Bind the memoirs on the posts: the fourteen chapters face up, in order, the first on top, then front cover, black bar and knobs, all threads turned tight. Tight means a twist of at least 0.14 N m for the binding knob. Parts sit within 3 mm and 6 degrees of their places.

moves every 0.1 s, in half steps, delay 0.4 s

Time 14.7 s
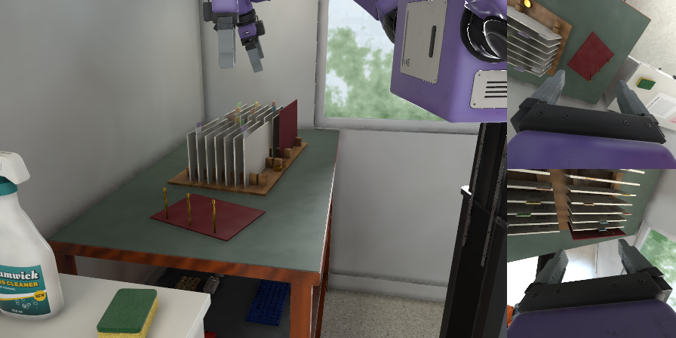C519 R505527579528592526506472596094e571463584 L486517475500600500499500400094e546448418

hold
hold
R492502506500500500460
R479504515500500500460
R456510529500500500460
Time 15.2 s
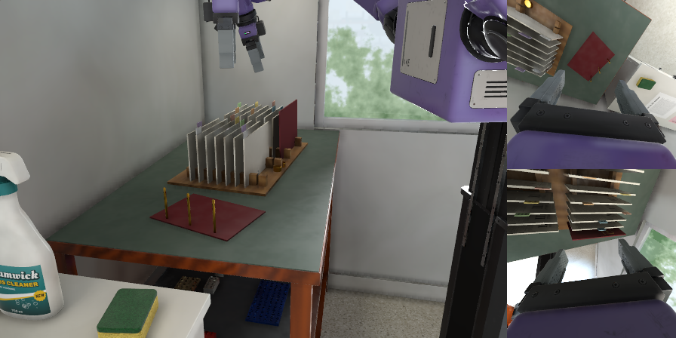C519 R506527579528593525506472596094e571464584 L486517475500600500499500400094e546448418

R435514544500500500460
R419518554500498500461
R411520560501498502500
R411518560
R419516556
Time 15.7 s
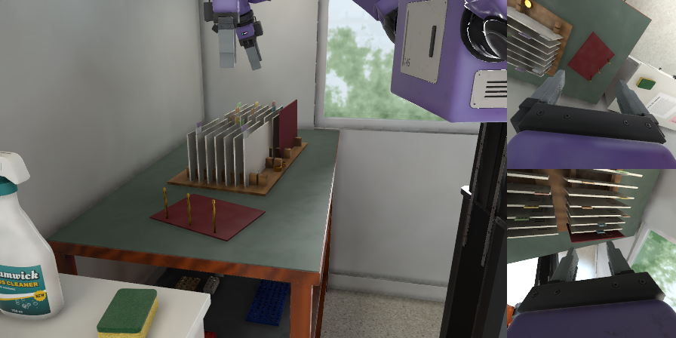C519 R502527582528593525506472596054e568464583 L486517475500600500499500400094e546448418

R436512543
R457510530
R477504516
hold
hold
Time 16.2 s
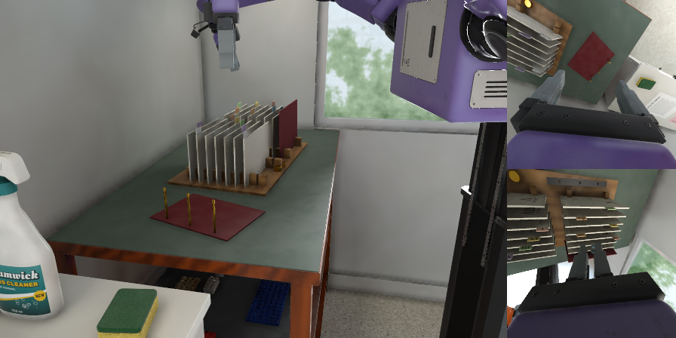C519 R484531594529592525506472596015e552469573 L486517475500600500499500400094e546448418

R500500500
hold
hold
hold
hold
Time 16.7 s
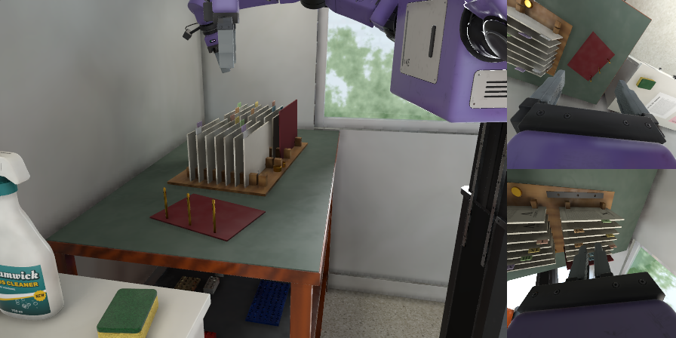C519 R479533598528593526506472596015e546473569 L486517475500600500499500400094e546448418

R499500489499494498500 L494506496504496500500
R496504478498488496500 L486514494509488500500
R490508453497474490500 L470532486518476500500
R483514430497464486500 L456546479525466501500
R478520406496450482500 L439560472534456501500
R474526390494442479500 L428566469539448503500
R474532381494438479500 L425572466542444499500
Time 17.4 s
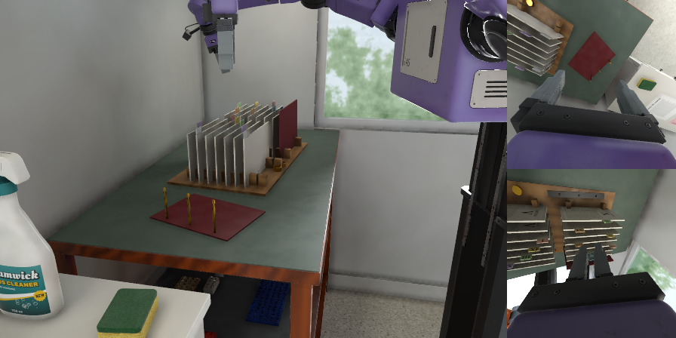C519 R478533597528592526503472596015e545473569 L485518475500600502501502400094e545449417

R473536379494436479500 L424570464543442496500
R471542380492436479500 L423570462541444493500
R471550380492436479500 L421568463540444491500
R471556380491436482500 L420568460540444487500
R471562380492436484500 L420564460540444482500
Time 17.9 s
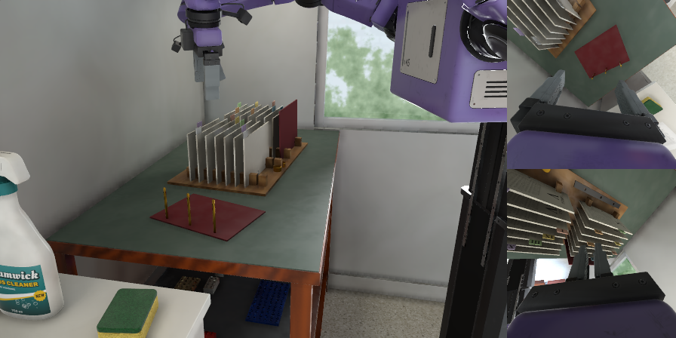C519 R474538577529590534464477591015e540472561 L472531470495597526533526409094e540453408

R471564383490436485500 L420562460539444480500
R473562388491440487500 L425558461538448481500
R478550411490454489500 L440546470530460485500
R485534438494468492500 L458532478521472489500
R493518468496484497500 L478516491511484495500
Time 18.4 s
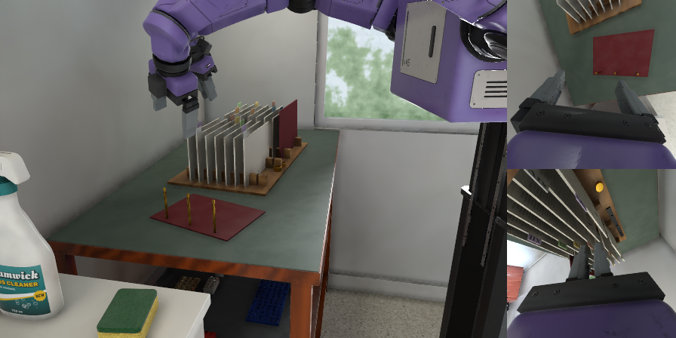C519 R467549551523588542423490563015e533477547 L455546462487586550569544442094e531468397

L492506497
R501500502498498501500
hold
hold
hold
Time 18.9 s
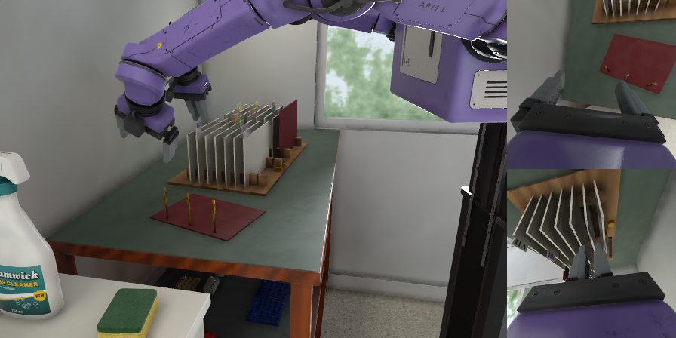C519 R463559532517588544406500535015e528484536 L443556455480576562586544474094e527482393

R501520502
R502542504
R504572507
R503584510
R502578508
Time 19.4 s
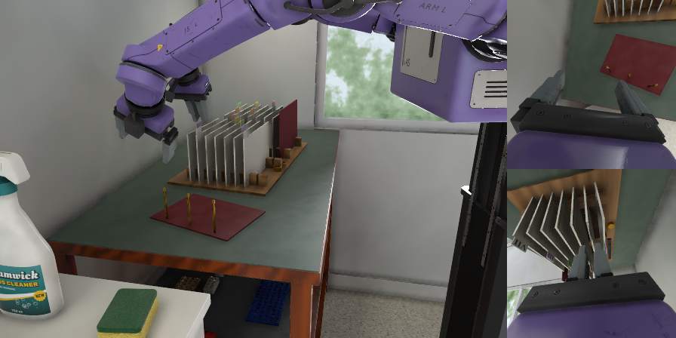C519 R463559532516588544406500534015e528483537 L443556455479576562586544475094e527482393

R503558505
R501530502
R503512501500500500485
hold
hold
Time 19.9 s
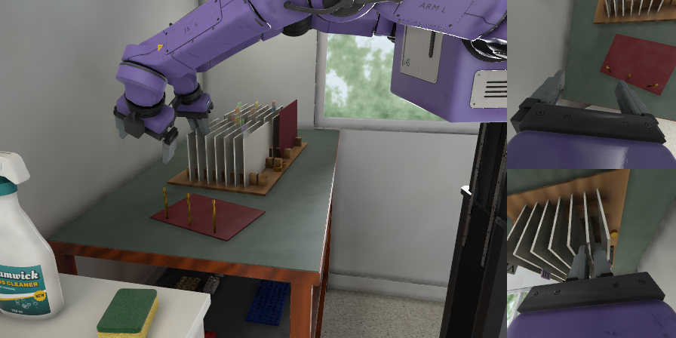C519 R463573534516588544406500534015e527492536 L443556455479576562586544475094e527482393

hold
R500496500
R499480498
R499456498
R497416495
R499384494
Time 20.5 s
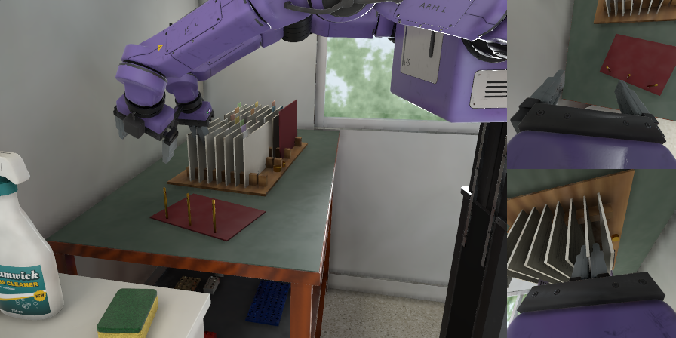C519 R464576534516588544406500534008e527494536 L443556455479576562586544475094e527482393

R498360492
R500352491
R499354489501500502500
R499360489502496504500
R503386483503488510500
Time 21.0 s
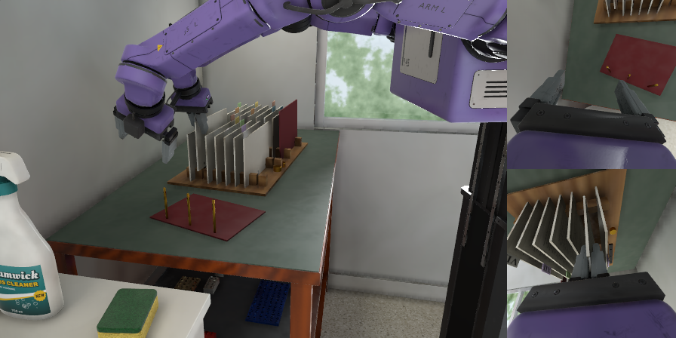C519 R463565533516589544406500534008e528487537 L443556455480576562586544475094e527482393

R508416476504480516500
R516456465503468528500
R521484456503460537500
R524502450503454541500
R524506445504452543500
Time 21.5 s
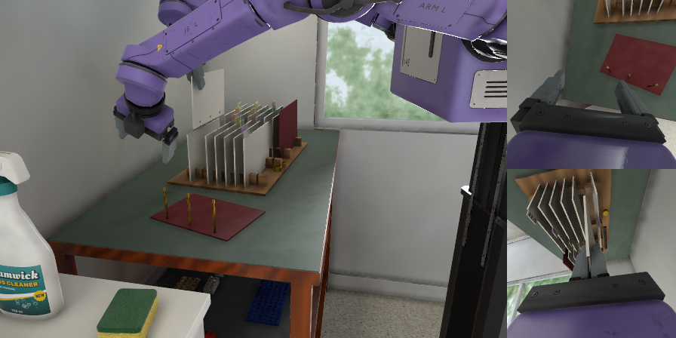C519 R463534531512589544405497532008e533470537 L443556455480576562586544475094e527482393

R525508443504450545500
R526510440503448546500
R527516437500450545500
R529522437497450544500
R531534433492452542500
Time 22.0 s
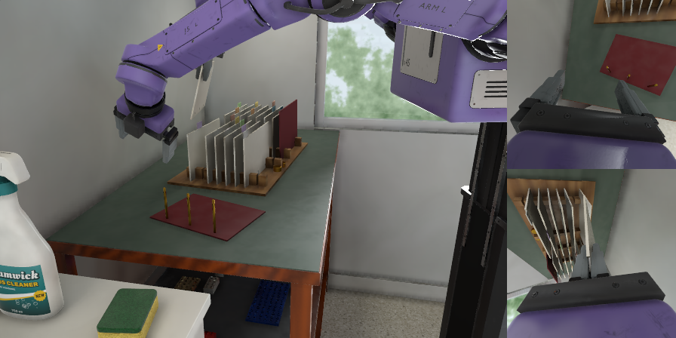C519 R467529522475586545404471503008e542459549 L443555455480576562586544475094e527482393

R532546430487454542500
R535560427479456539500
R535570422473458540500
R539584420468458538500
R539592418462458537500e454600507
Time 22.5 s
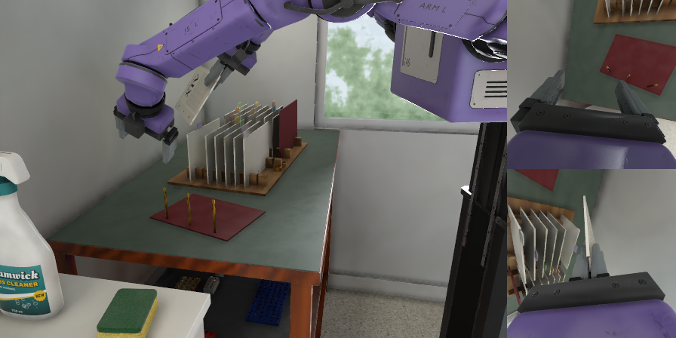C519 R472533508433569527426440469008e547457558 L443556455479576562586544475094e527482393

R543600416460456536500e452620502
R542598419459458534500e455632495
R541592426462462532500
R538580437467466528500
R530560454475474521500
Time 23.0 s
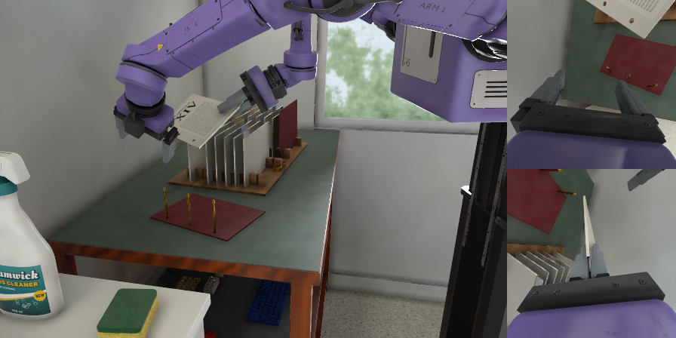C519 R480549491413547489459416465008e541470561 L443555455479576562586544475094e527482393

R521540470485484514500
R509520487493492508500
hold
R500502500
hold
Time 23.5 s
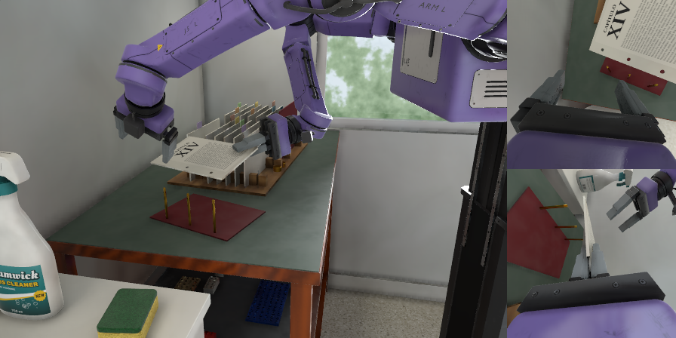C519 R489567475413520455487402482008e534495558 L443556455479576562586544475094e527482393

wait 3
R500500500499500503500
hold
hold
R500498500
hold
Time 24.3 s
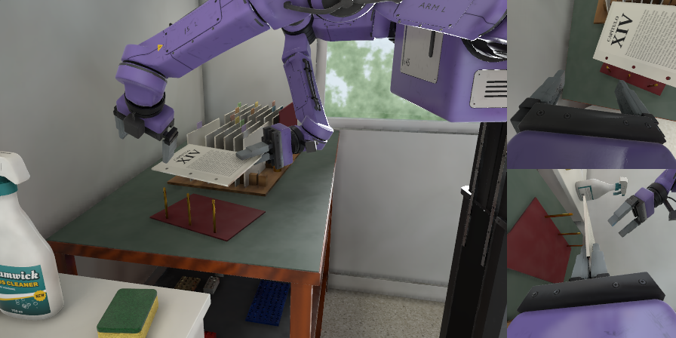C519 R490570474414516451490402485008e533499557 L443556455479576562586544475094e527482393

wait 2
R496514496
R493530490
R491546487499500503500
R493550486
R496546491
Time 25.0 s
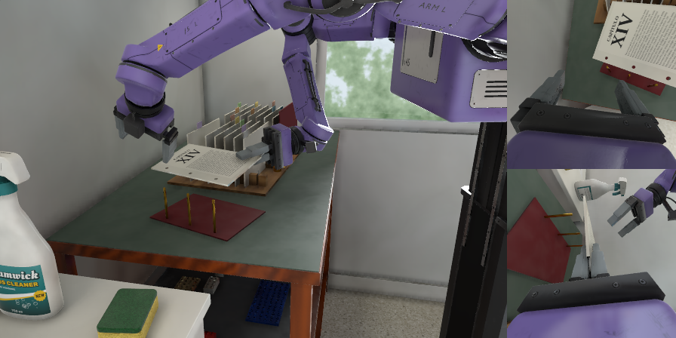C519 R490570474414515451491401485008e533500557 L443556455479576562586544475094e527482393

R498540496
R500546500504500498500
R500554500505500497500
R499566498508500494500
R499568498510500493500
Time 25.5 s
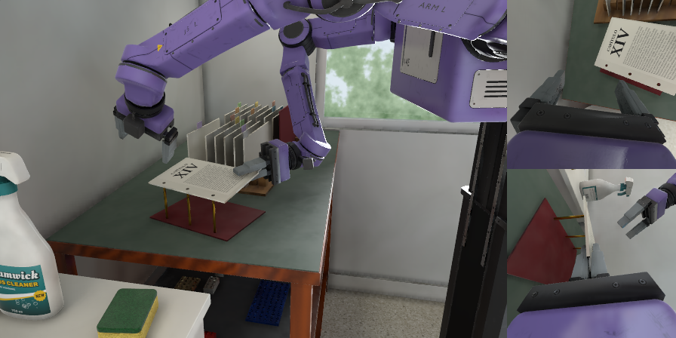C519 R488580471414514451492401486008e532507552 L443556455479576562586544475094e527482393

R499560498
R502544499507500496500
R502524499
hold
hold
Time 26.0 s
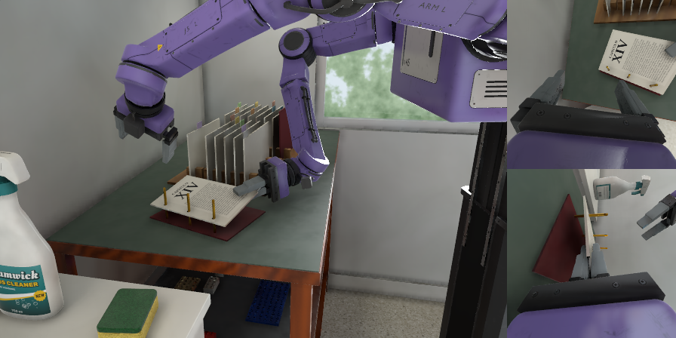C519 R488593471414519452489402481008e532514547 L443556455479576562586544475094e527482393

hold
R500498500500500500510
R500498500500500500507
hold
R501500502
R504500503
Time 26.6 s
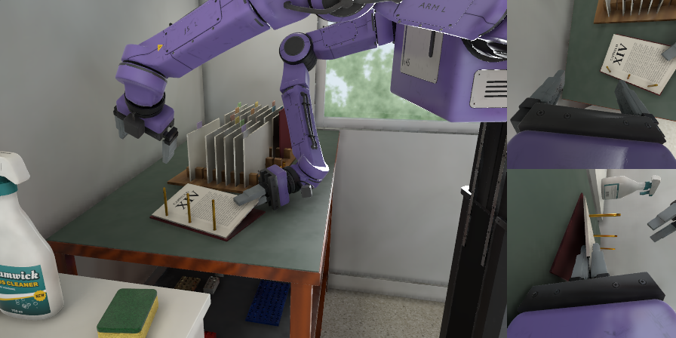C519 R488597471415521452488403479008e532516545 L443556455479576562586544475094e527482393

R516496510
R534490519
R551480535503504496500e508486538
R559472547504510491500
R548458556508522480500
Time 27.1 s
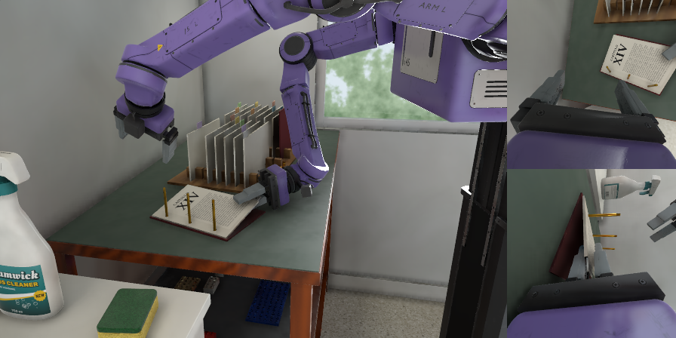C519 R488597471415521452488403479015e532516545 L443556455479576562586544475094e527482393

R530448561514532470500
R513436563519540462500
R505434564521546456500
R504430567522548454500
R505430573521550452500
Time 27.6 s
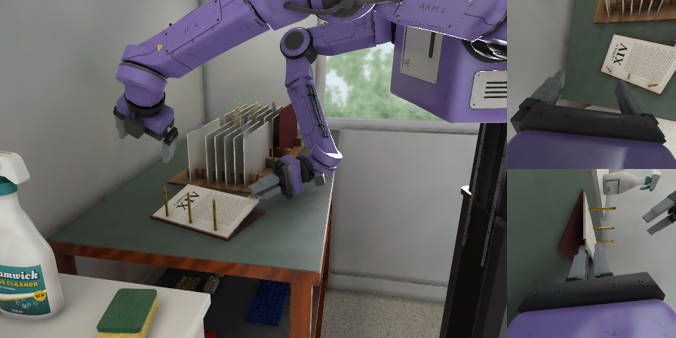C519 R498593479414527458481404477015e533512553 L443556455479576562586544475094e527482393

R505430582521548452500
R504432594517548454500e545430554
R505434609514546453500e563442572
R504436625511544454500
R503438641506542454500
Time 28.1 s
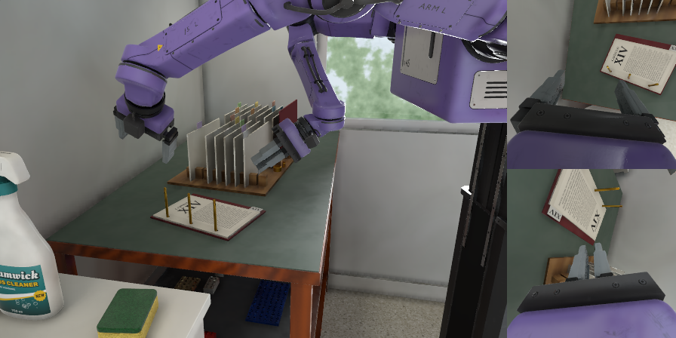C519 R500578493419558492445420476015e536493561 L443556455479576562586544475094e527482393

R502440651505540457500
R503444657504540458500
R502448660504540458500
R500458661504538458500e567502540
R495472661506536459500e547502528
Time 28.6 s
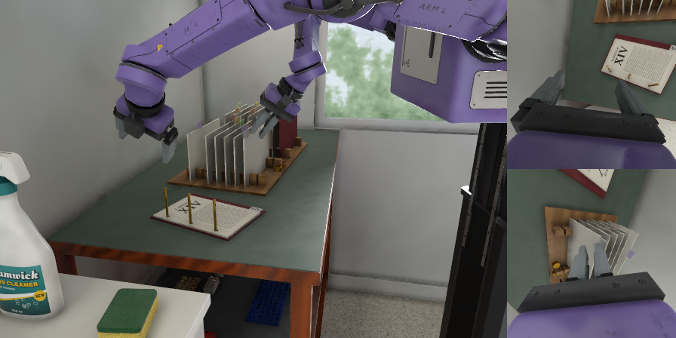C519 R501564518446581523416446493015e550480577 L443556455479576562586544475094e527482393

R492490663509532460500e522504513
R489506662512528461500
R487518654512522465500
R486526639512518470500
R489524608511514477500
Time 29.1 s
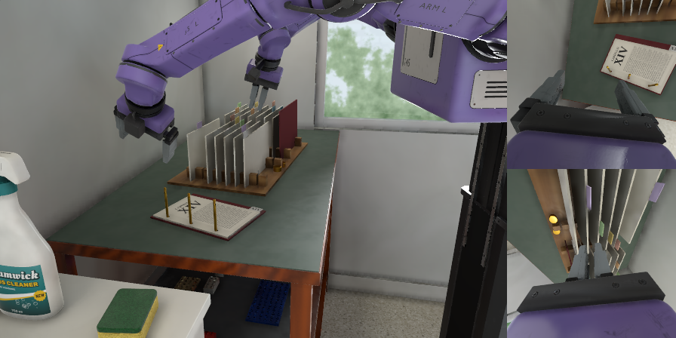C519 R501554552482592535405475517015e568478589 L443555455479576562586544475094e527482393

R493516575508510485500
R495508540
R497502517503502496500
R498500505502500499500
hold
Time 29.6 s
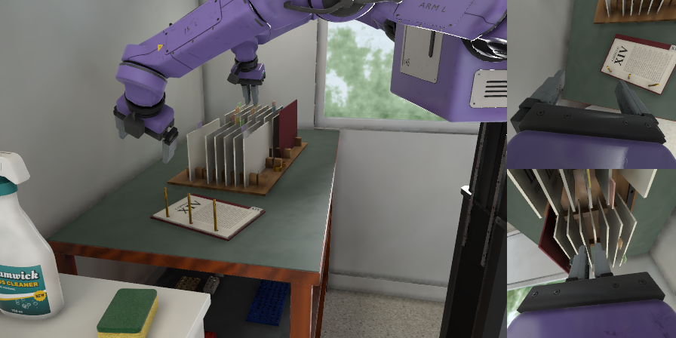C519 R499558583512590542405497532015e566479588 L443556455479576562586544475094e527482393

hold
R501520502
R503542505
R504572507
R503586510
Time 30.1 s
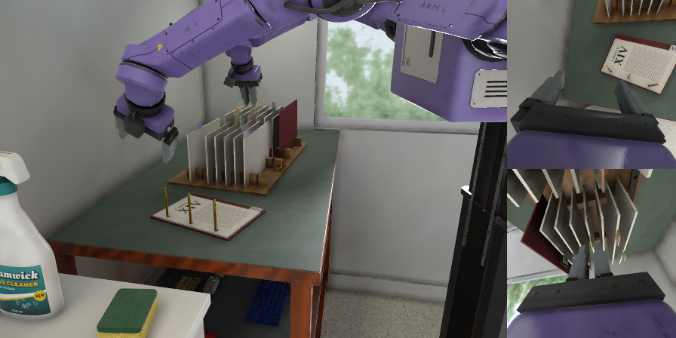C519 R498559589516588544406500534015e564479587 L443556455479576562586544475094e527482393

R504580507
R503558505
R501530502
R501512502501500502485
hold
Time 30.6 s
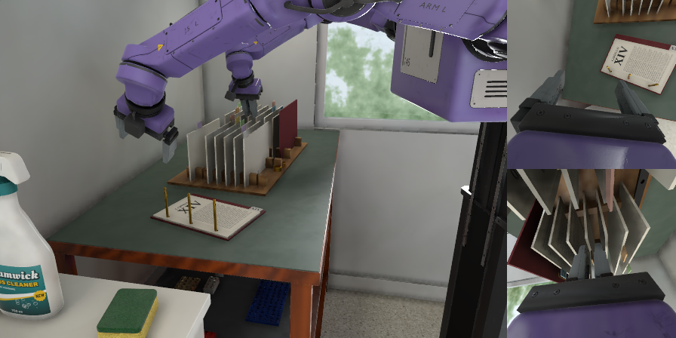C519 R499571590516588544406500534015e562483587 L443556455479576562586544475094e527482393

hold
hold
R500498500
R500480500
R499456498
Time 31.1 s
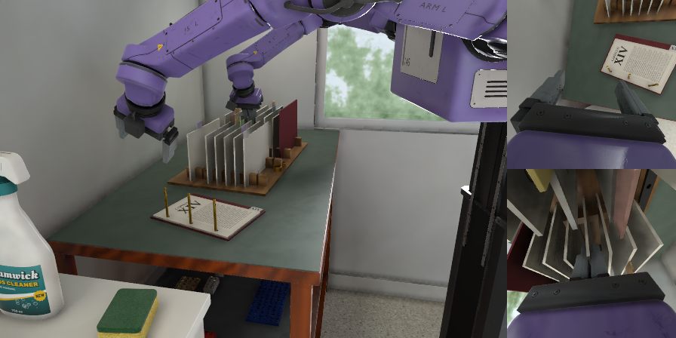C519 R499576590516588544406500534008e560486586 L443555455479576562586544475094e527482393

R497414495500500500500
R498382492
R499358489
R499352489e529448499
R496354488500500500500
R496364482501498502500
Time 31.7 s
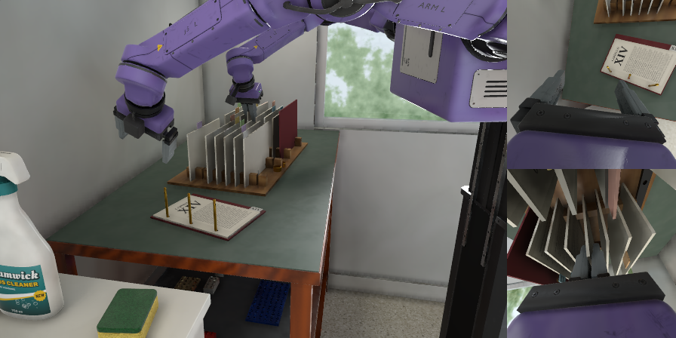C519 R499570590515588544406499534009e562483587 L443556455480576562586544475094e527482393

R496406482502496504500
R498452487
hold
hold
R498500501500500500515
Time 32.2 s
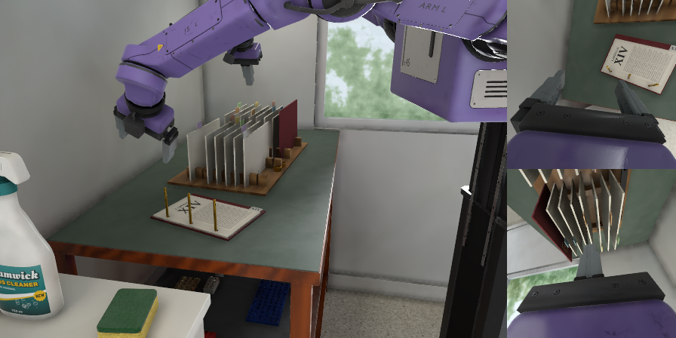C519 R498539588514589544406498534000e569472587 L443556455479576562586544475094e527482393

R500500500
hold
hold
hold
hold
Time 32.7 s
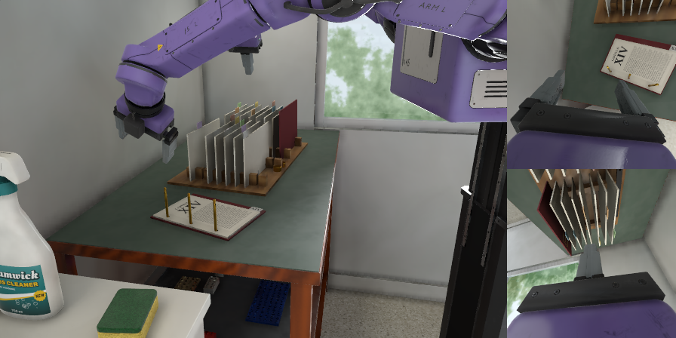C519 R497533586512589545405497532000e569469586 L443556455479576562586544475094e527482393

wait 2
R502516499
R502534499
R501558497499502498500
R501572497
R503580496498502496500
